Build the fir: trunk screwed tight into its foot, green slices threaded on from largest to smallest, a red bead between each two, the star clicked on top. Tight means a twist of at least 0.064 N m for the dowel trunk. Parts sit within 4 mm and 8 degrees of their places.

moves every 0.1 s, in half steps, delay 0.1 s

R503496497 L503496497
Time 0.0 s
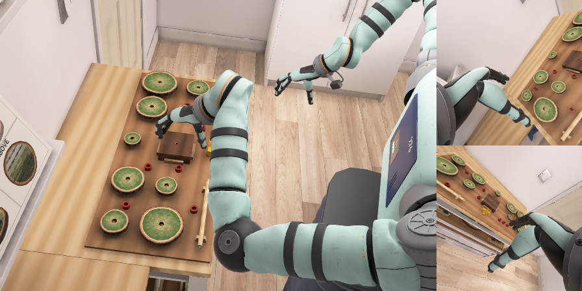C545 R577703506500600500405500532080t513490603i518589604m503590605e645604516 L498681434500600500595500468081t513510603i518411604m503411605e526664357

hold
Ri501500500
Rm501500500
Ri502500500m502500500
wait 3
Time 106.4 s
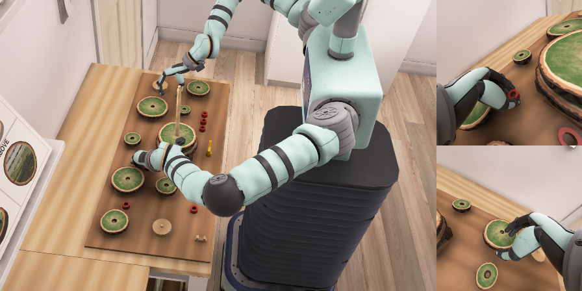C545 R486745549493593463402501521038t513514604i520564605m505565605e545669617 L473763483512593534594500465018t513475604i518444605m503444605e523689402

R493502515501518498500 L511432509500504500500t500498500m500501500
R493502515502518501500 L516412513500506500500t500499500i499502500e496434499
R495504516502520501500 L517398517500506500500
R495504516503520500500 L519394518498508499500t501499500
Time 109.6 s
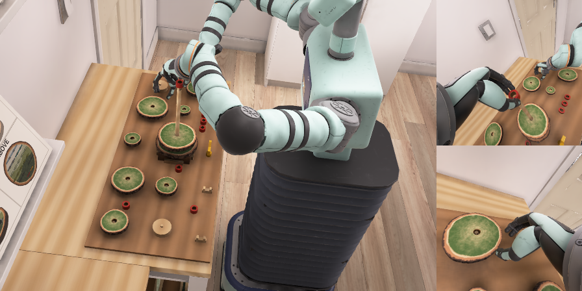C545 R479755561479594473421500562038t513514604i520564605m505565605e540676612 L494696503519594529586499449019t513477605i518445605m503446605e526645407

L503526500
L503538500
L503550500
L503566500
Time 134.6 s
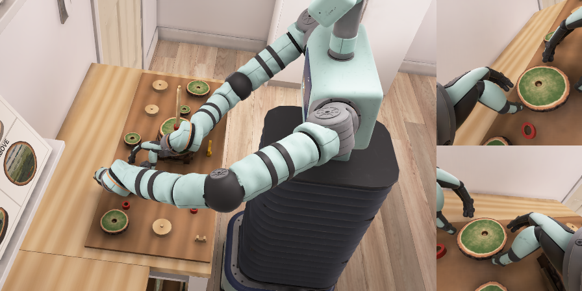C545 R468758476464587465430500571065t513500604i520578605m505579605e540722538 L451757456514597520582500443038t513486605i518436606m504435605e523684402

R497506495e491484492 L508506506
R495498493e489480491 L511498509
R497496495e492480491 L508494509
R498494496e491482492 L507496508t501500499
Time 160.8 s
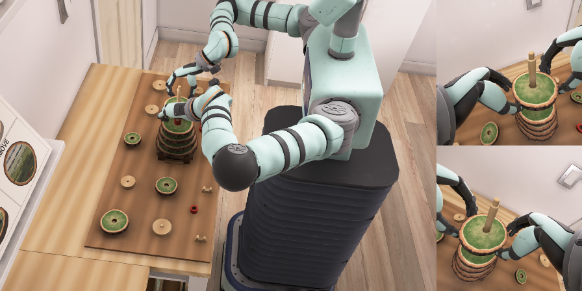C545 R495720515492594467403500523038t512514605i520565605m505565605e531690597 L493721493500587550600500500038t512486605i517435605m504435605e526662399

R504542495 L503542505
R504526495 L505524507i501504499
R504514495 L505512507
L503506505
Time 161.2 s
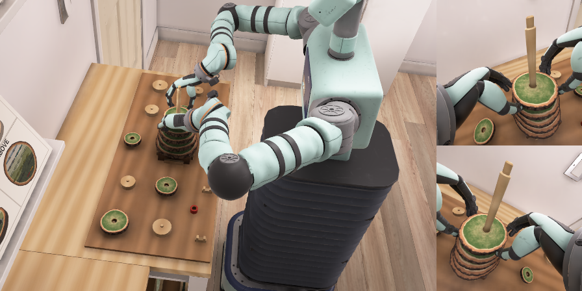C545 R495729515492594467403500523038t512514604i520565605m505565605e533697597 L493729492500587550600500500038t513486604i518435605m504435605e524670400

R502500494t510506499 Li501505500
Ri500491498
hold
R504498495t509505499i500493499m500502500 Lt509497500i500503500m500498500
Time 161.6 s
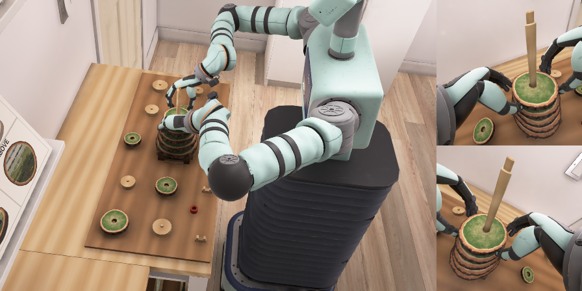C545 R495729515492594467403500523038t513513604i520564605m505565605e533698597 L493730492500587550600500500038t513486604i518435605m504435605e524671400

R504498501i500494499 L504498501t509498500
R507496508i500495499 L505496494
R508490519t508504500 L504488480
R509484533500498500500t505503500i500498500 L501478467500500500500t505499500i500499500
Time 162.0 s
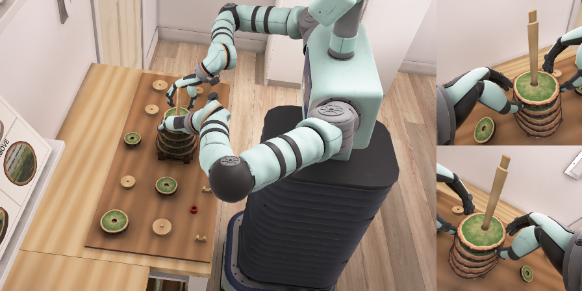C545 R496729516492594467403500523036t518515604i520561604m505567605e534698598 L493730491500587550600500499038t518486604i518437605m504434605e525671399

R511488550500490500500t500500501i500503501 L497462456497508500500t498501501i500497500
R510496564500482500500t493496500i500506501 L492450450494520501500t493503500i500496500
R507512562500472500500t492495500 L488458454492528501500t492503500
R504528552497466500500 L482474462492534501500
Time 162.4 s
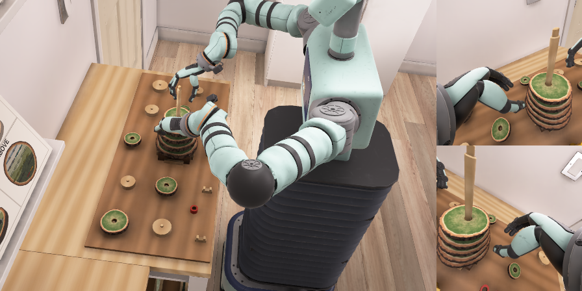C545 R497728528496594466401500513037t518515604i520564605m505567605e541696610 L492722481505588547599500489040t517486605i518435605m504433605e533663391

R510538536497464500500 L478500464492534501500e519474489
R519540521500464500500i500501500 L476520463493532502500
R529542505500464500500 L481522467493526502500
R538542492500464500500 L489514476496518502500
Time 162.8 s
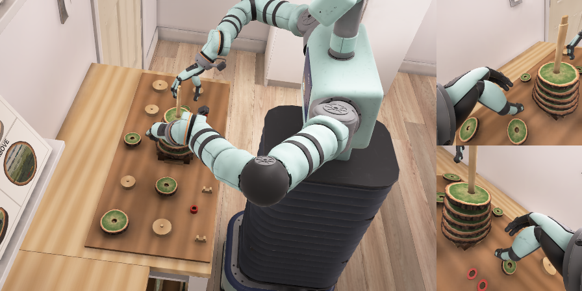C545 R500737535505594466401500485041t513512604i520566605m505567605e553698620 L487723473515591540594500466042t513488604i518434605m504433605e538658387

R543542485498464499500 L496506489
R544544487498464499500 L501500498499502502500
R541548487499464502500
R537548486499468502500
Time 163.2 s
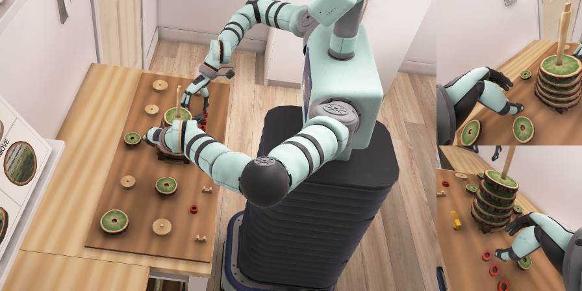C545 R510748532515594468409500458041t513512604i520566605m505567605e558702622 L486725470516591538592500460042t513488604i518434605m504433605e538658387

R525544492498480499500
R513538497
R504522498500498500500
R503506500
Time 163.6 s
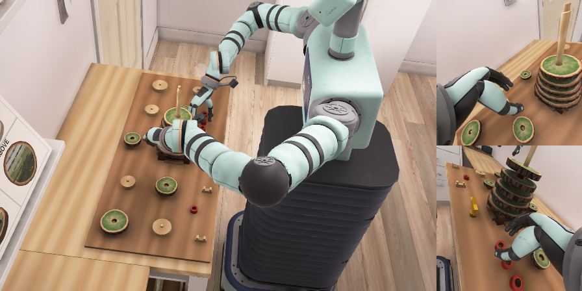C545 R514757530519593469415500447041t513512604i520566605m505567605e560706621 L486725470516591538592500460042t513488604i518434605m504433605e538658387

hold
hold
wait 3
R502498501 L503498503
hold
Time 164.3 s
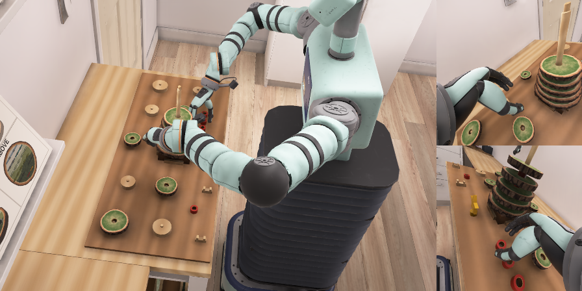C545 R514758530519593469415500447041t513512604i520566605m505567605e560707621 L486725470516591538592500460042t513488604i518434605m504433605e538658387

hold
hold
R503512500t499506500i500495500m500495500 L497500495t500505500i500495500m500495500
R503526500t499511500i500489500m500489500 L493504489t500511500i500489500m500489500
R503522500t500504500i500499500m500499500 L493506487500498500500t500516500i500484500m500484500
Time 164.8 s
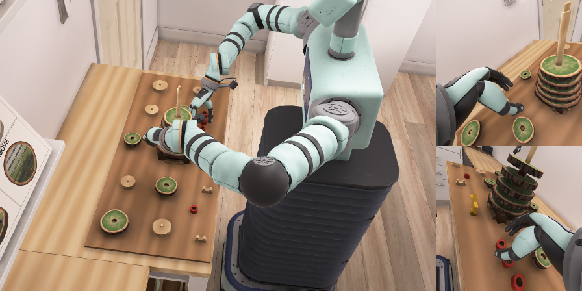C545 R514759530519593469415500447040t513513604i520566605m505566605e561708621 L485725470516591538592500460043t513488604i518433605m504433605e538658387

R502510501t500504500i500499500m500499500 L493506484t500518499i500483499m500482500
R502502501i500497500m500497500 L488510477500496500500t500514499i500488499m500486500
Rt500503500i500495500 L481514472i500493499
Rt500503500i500495500 L481516469500496500500
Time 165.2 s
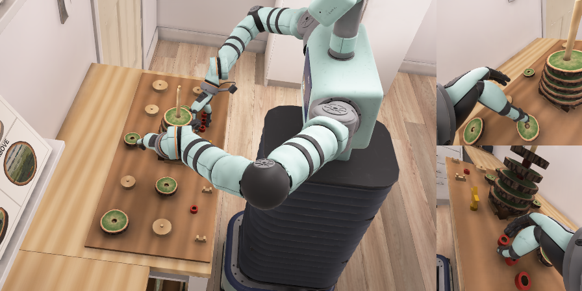C545 R514763530519593469415500447030t513519604i520562605m505562605e561710620 L483727467516591538592500462077t513505604i518416605m504416606e539659387

Rt500502500i500499500m500499500 L480516468500494500500
Rt500504499i500498499m500499499 L476516466
Rm500498499 L476518466499496502500
L476518466499494502500
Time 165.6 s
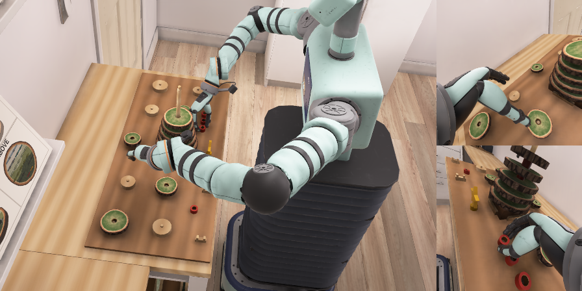C545 R514763530519593469415500447022t513522604i520556605m505557605e561710620 L477732459515591539594500465081t513510603i518411604m504410606e539661386

Rt500502500i500499500 L478518464
L476518463500496500500
L476520463500494500500
L476520466499494502500
